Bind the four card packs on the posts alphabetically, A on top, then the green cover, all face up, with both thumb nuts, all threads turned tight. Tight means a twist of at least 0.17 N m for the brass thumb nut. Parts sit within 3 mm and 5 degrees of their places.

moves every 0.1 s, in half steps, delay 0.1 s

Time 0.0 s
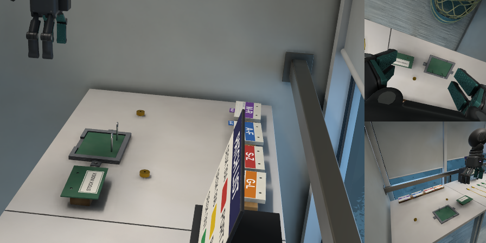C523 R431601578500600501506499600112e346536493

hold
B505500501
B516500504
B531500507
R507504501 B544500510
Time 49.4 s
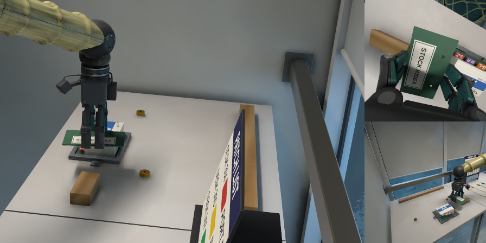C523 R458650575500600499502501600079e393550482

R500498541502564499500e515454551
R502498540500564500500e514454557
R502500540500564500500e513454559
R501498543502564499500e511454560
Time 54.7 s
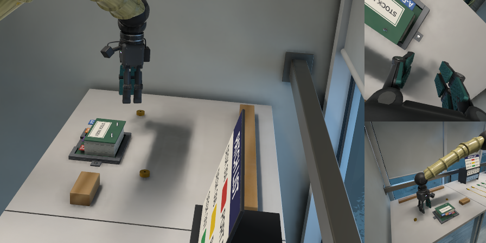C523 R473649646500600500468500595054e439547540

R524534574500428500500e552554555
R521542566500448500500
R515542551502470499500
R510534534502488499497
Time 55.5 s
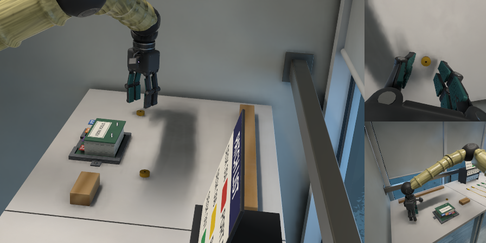C523 R480660666500600500420500560052e452561557

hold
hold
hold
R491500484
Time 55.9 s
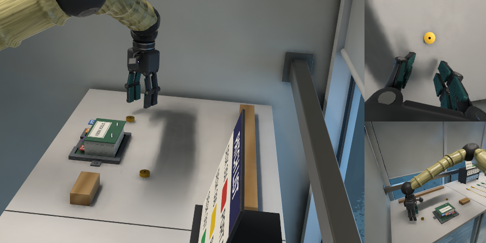C523 R480660666500600500420500560052e452561557

R482500469e493498467
R474498455e489496456
R472498451e484492452
R476498458e486494460
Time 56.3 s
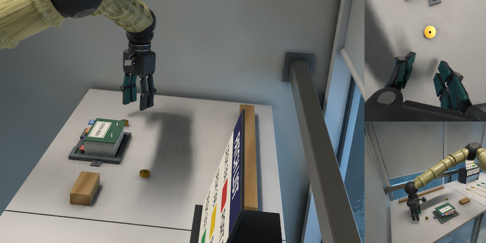C523 R476660660500600500420500560052e451560550

R482498469
R491498484
hold
R498500501
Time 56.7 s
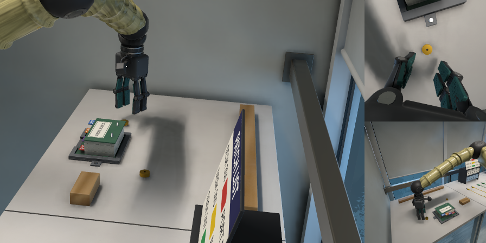C523 R473660653500600500420500560052e448559543

hold
hold
hold
R501482502
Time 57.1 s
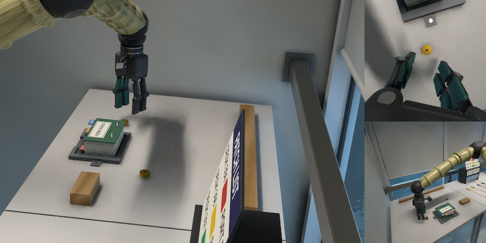C523 R472660653500600500420500560052e448559543

R499462498
R493448488e482480480
R486454476e479484471
R486496471e488498470
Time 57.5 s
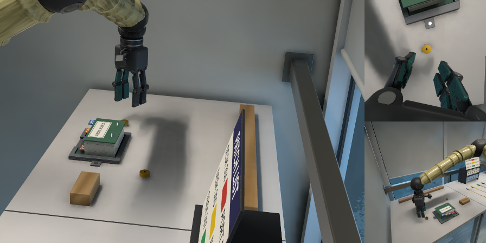C523 R472653652500600500420500560052e446556541

R485540474e503514480
R491552480e509520488
R495540487
R497518495
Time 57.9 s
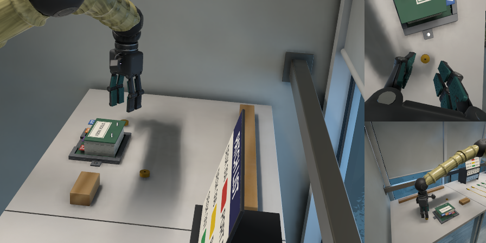C523 R469657646500600500420500560052e445557536

hold
hold
R498500501
hold
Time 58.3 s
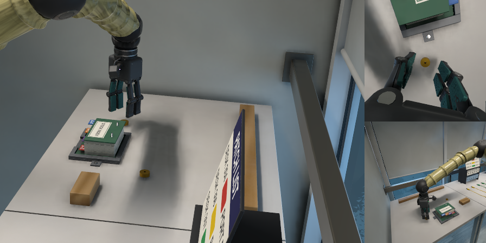C523 R469660646500600500420500560052e445558536

hold
R500520500500500500490
R500538500500500500484
R500542500e514520508
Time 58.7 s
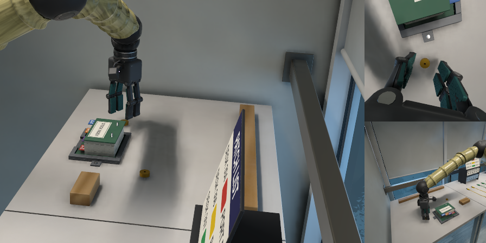C523 R468663646500600500420500560044e446558537

R501532502e512518505
R500516500
R500504500
hold
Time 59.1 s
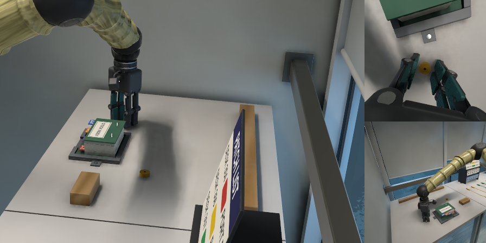C523 R469668646500600500420500560036e448561538

R500500500500500500481
hold
hold
hold
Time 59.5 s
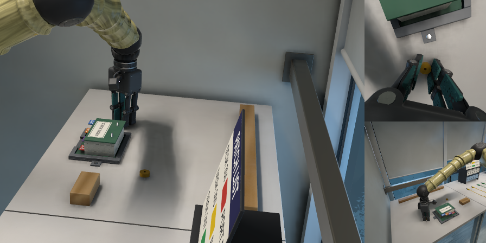C523 R469668646500600500420500560022e448561538

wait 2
R500474500
R500446500
R499420498500494500500e478474482
R497410495498480501500e478480473
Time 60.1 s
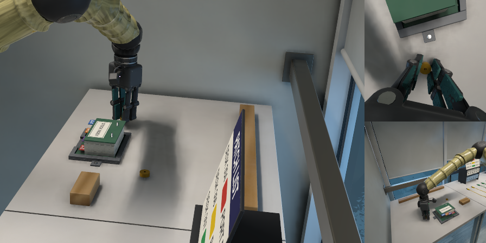C523 R469663646500600500420500560022e446558537

R497430483498448501500e485500462
R495458471498418501500e496524452
R494482465499404503500e501538449
R496494465499400503500e504544450
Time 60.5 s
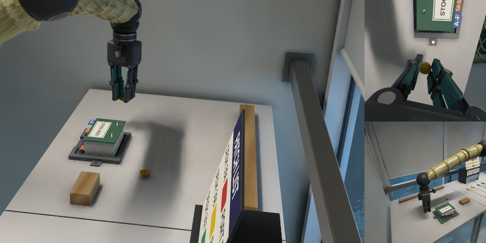C523 R468648642501600500404501527022e443558529

R495498466499400503500e504546454
R495500466498400501500e502542455
R495502466500400500500e501544458
R495500466498400501500e499542457
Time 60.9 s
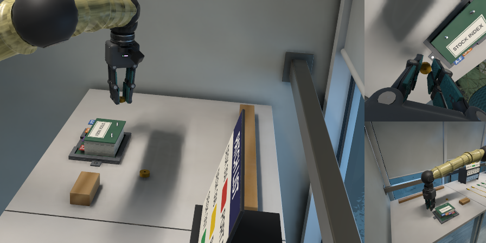C523 R467647634500600500411500454022e443568518

R495500464498400501500e495540459
R495502464499402503500e493538460
R495502464499400503500e493538460
R495506464498400501500e492536461
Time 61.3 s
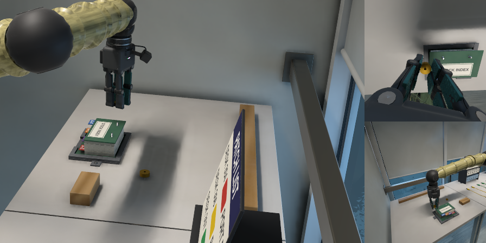C523 R466647626500600500467500406022e442577509

R494508462500404500500e489538460
R492510461501410502500e486538460
R494514465499430503500e487532466
R495516471498452501500e490526474
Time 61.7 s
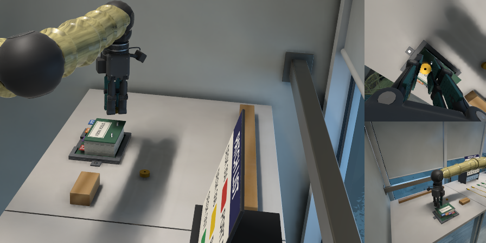C523 R465648618500600500538500407022e439585500

R498510485500474500500
R500504496500492500500
hold
hold
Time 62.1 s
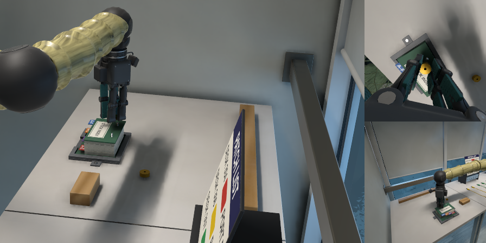C523 R464651614500600500558500419022e438589496

hold
R504500502
R507502505
R508504507
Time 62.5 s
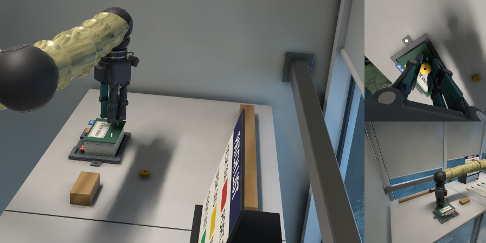C523 R465651614500600500558500418022e438589497

R508504507
R507504505
R505504504
R502506503
